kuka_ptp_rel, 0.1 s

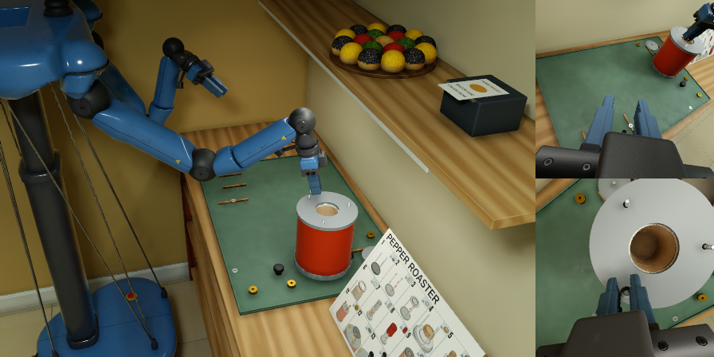R joints 19 51 75 -1 -112 4, 678 -428 254, 21 -9 -97, -41 -91 0, 16. L joints -7 22 143 33 -111 0, 501 53 375, 61 -58 -54, -62 -78 13, 28. Torso joints 716. Base. Camera 157 -1654 1156, 24 80 -55, 96 -28 1

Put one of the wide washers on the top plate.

R: PTP_REL {A1 0.01, A2 -0.17, A3 0.40, A4 -0.01, A5 -0.21, A6 -0.03}
R: GRIP(10.2)
L: PTP_REL {A1 0.07, A2 -0.01, A3 0.02, A4 0.07, A5 -0.01, A6 0.00}
